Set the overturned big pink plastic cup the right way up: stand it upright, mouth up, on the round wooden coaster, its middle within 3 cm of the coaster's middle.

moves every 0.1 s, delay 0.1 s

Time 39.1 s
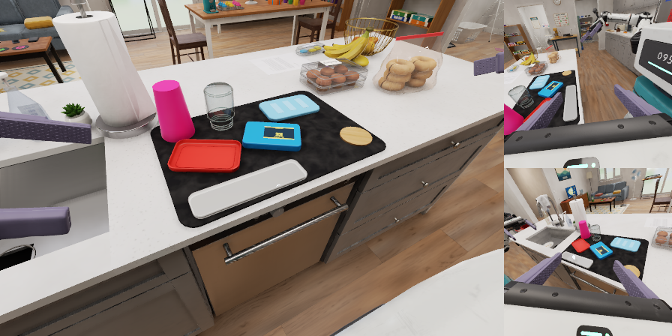C544 R587534340419543539555534576128e630519240 L455544295588536531534496406128e381572223

hold
R498504503
R494510508
R486519516501501500500
R476528523502501501500
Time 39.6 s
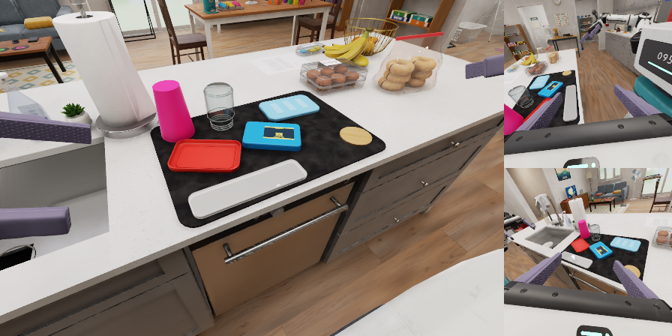C544 R585537342419543539555533576128e630519242 L455544295588536531534497406128e381572223

R466532525503502501500
R459531526505504501500
R454528524507505502500
R452525522508506502500
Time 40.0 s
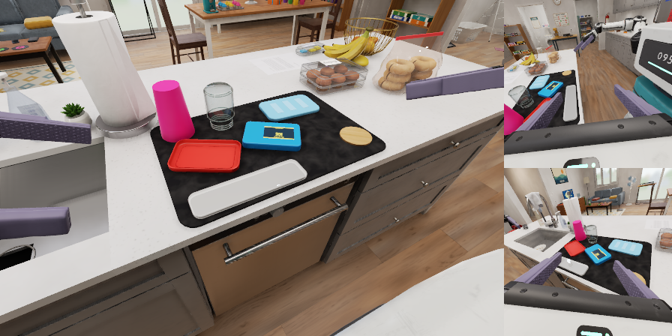C544 R569551353420539545557530576128e631523248 L455544295588536531535496406128e381572223

R451522520508506502500
R449520518508506502500
R448518516508506502500
R448516515508506502500
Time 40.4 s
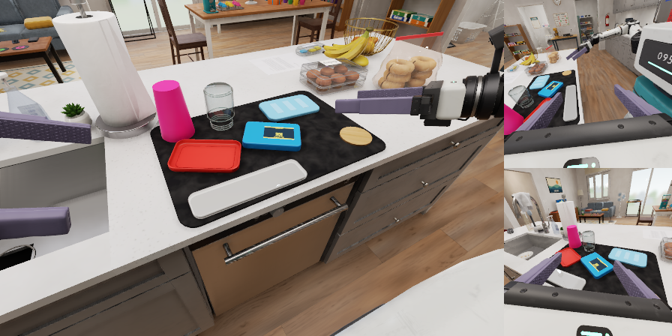C544 R547561362423531556563523574128e632528257 L455544295588536531535496406128e381572223

R448515514507506502500
R448514514507506502500
R447512513508506502500
R447511512507506501500
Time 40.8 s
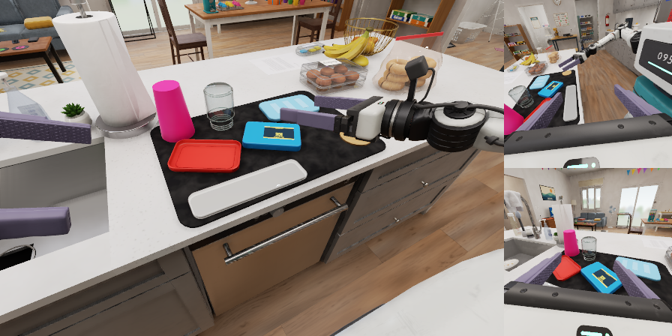C544 R524567369427522565569516571128e629532275 L455544295588536531535497406128e381572223

R448511511507506501500
R449510511507506501500
R449508511507506502500
R449508511507506502500
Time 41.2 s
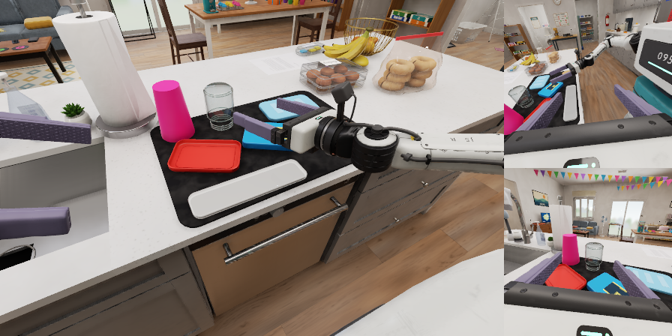C544 R501571374433513573575510566128e618547298 L455544295588536531535497406128e381572223

R449508511507506501500
R449507510507507501500
R449506510508507501500
R449506511508507501500
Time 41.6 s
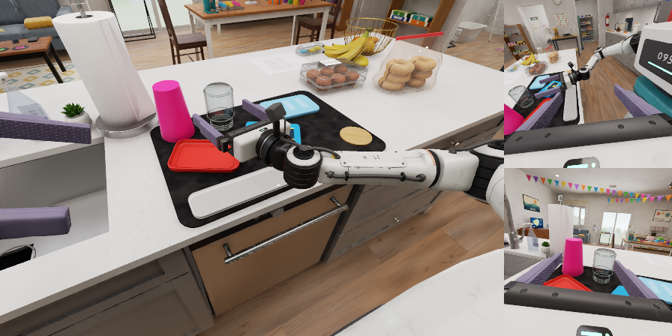C544 R478575379441503581581505559128e595565313 L455544295588536531535497406128e381572223

R449505513506506501500
R450504514505505501500
R459502514504503501500
R472501512
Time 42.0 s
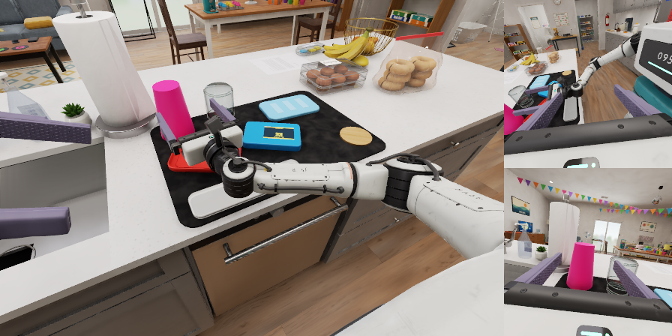C544 R456577384448495585586500552128e568577318 L455544295588536531535496406128e381572223

R486501509500500500500
R496500505
hold
hold
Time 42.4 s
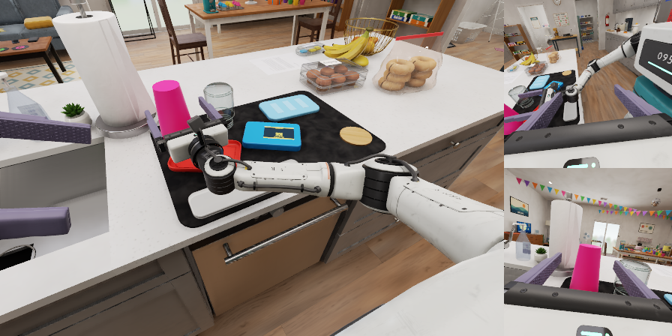C544 R450577387449494586586500551128e559578319 L455544295588536531535497406128e381572223

hold
R500500500
R499501502
R494502511
R489504521
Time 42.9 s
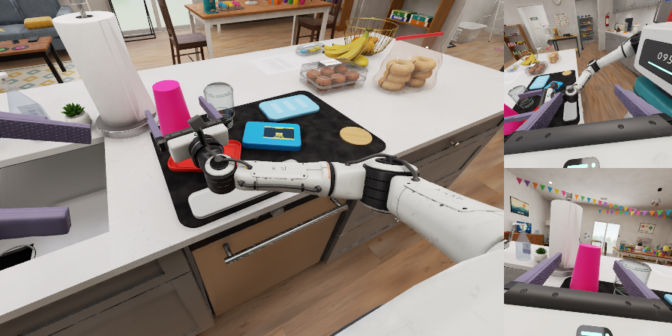C544 R450577388449494586586500551128e559578319 L455544295588536531534496406128e381572223

R484506530
R480507535500499500476
R480506534
R483506528499500499461
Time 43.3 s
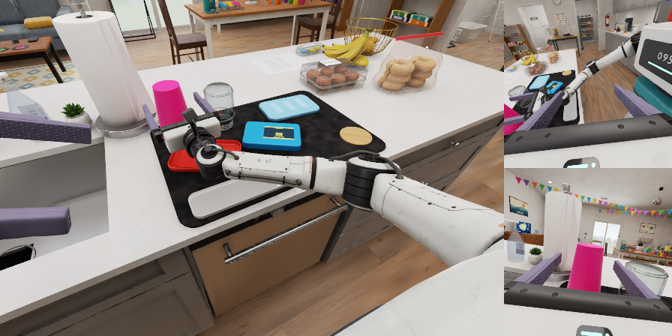C544 R443579400448493585586500552128e549576320 L455544295588536531535496406128e381572223

R488504519
R493503511
hold
hold
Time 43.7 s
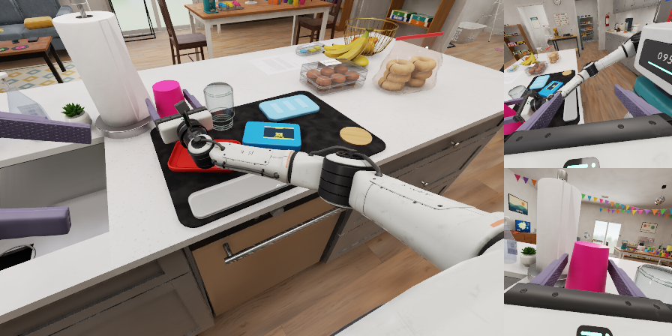C544 R438581409448494585586500552089e540574319 L455544295588536531535497406128e381572223

R500500500
R500500501500500500488
hold
hold
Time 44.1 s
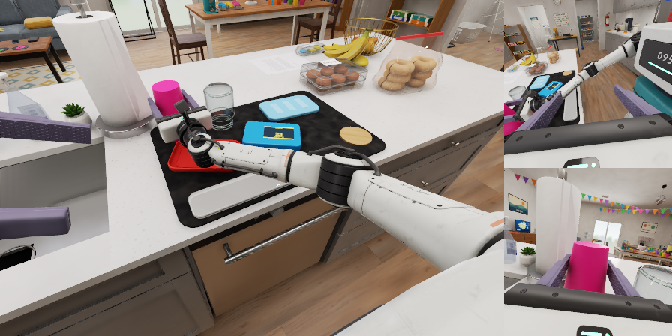C544 R438581410448495585586500552083e539574319 L455544295588536531535497406128e381572223

hold
R499500500500500500494
hold
R500500500
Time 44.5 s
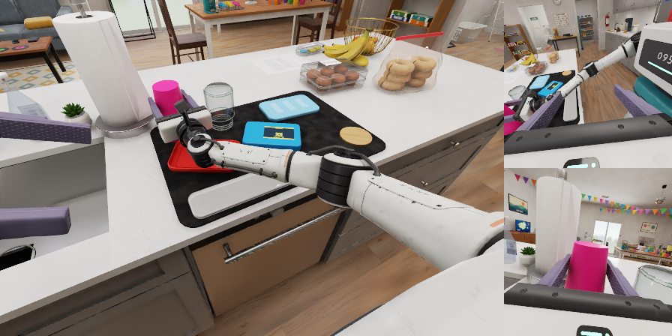C544 R438581410448495585586500552080e539574319 L455544295588536531534496406128e381572223

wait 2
R502492497500500500507
R504482494
R506467490500500501500e516488509
R508457487e518483511
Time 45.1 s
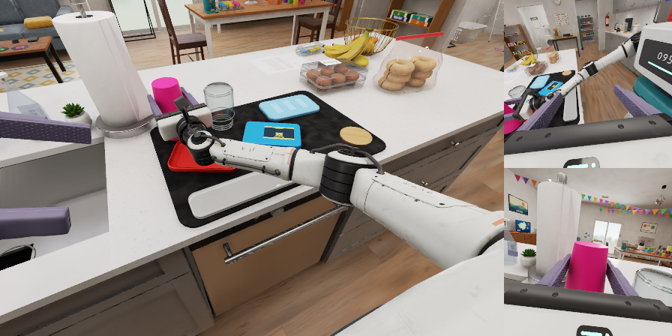C544 R439578409448495585586500552080e542573320 L455544295588536531534496406128e381572222

R508459488e515483510
R506468490501501500500
R503482495
hold
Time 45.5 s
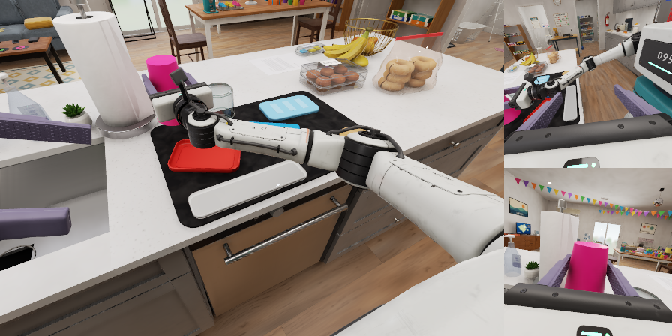C544 R442561403449494586586500551080e548567324 L455544295588536531534496406128e381573223

hold
hold
R505493496498499503500
R513486492495499508500
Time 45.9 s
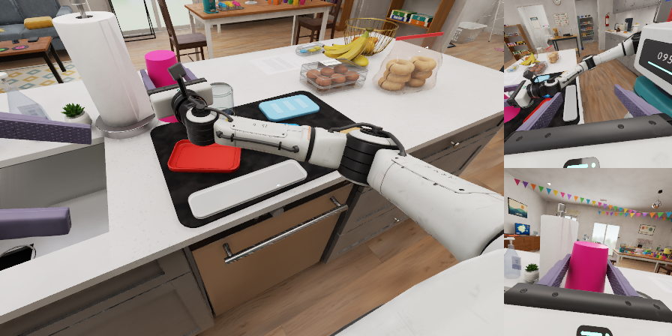C544 R442560403449494586586500551081e548566324 L455544295588536531534496406128e381573222

R525485492488499519500
R536488493481499530500
R544492495479500535500
R548497497479503535500
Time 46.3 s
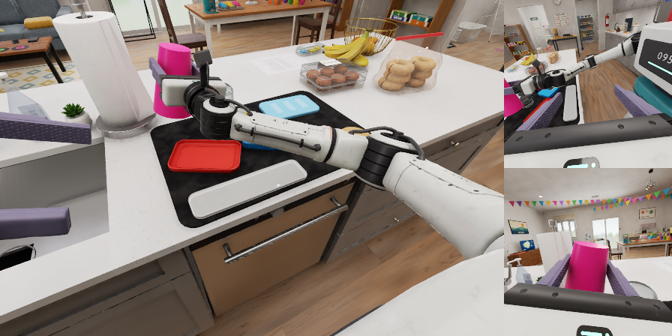C544 R452554400449495586580533550081e559569324 L455544295588536531534496406128e381573223

R552502499480505535500
R555505501482507534500
R557507502483508534500
R558509503484508533500
